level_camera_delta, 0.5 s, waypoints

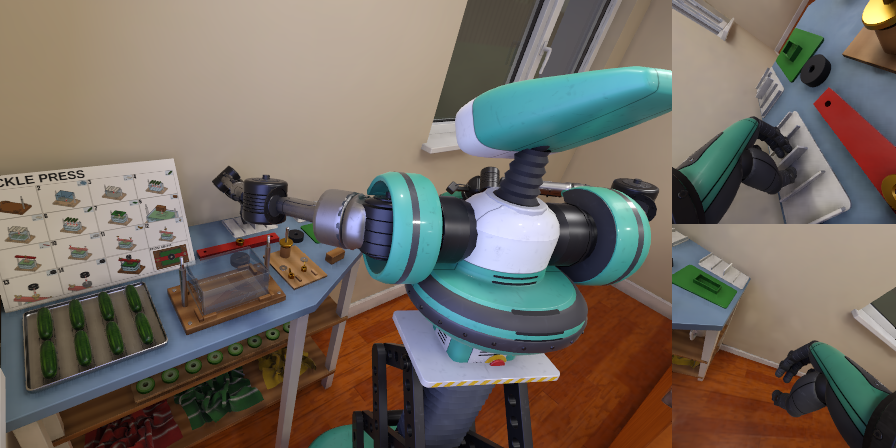R 427 565 1020, 0 100 0, -34 0 94, 18, tips 15 30 125, 24 63 125, 6 63 126, -10 40 66, -21 39 60. L -188 693 1093, -18 95 25, -80 0 -60, 21, tips 15 -29 125, 23 -64 126, 6 -64 125, -10 -40 66, -22 -39 60. Base. Camera 718, 8 52 85, 99 -15 0

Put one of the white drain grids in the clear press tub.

R500500500500500500501t500499500m500501500r500500500l500500500 L500500500500500500480t500490500i500513500m500510500r500500500l500500500 B500500500
